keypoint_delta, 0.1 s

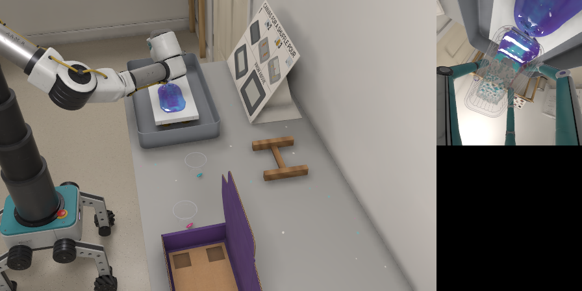R -211 896 1452, -18 62 76, -97 0 -23, 75, tips 0 -55 200, 31 23 200, -31 23 199. Base. Camera 1044, 0 67 74, 100 0 0

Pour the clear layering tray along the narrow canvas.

R498505506483487507513487514t500506500i500495500m499497500
